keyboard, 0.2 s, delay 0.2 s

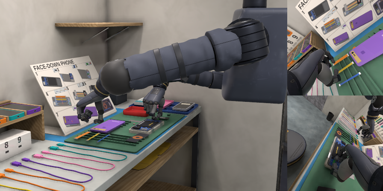R 55 415 1505, -1 100 -2, -48 -2 -88, 3, tips 17 33 107, 18 58 108, 7 45 63, -10 42 56, -22 42 51. L -190 377 1308, 0 100 0, 91 0 -41, 11, tips 18 -28 106, 18 -65 107, 6 -43 74, -10 -40 66, -21 -39 59. Base. Camera 1291, 0 20 98, 100 0 0

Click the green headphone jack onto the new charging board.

R> f1 x3
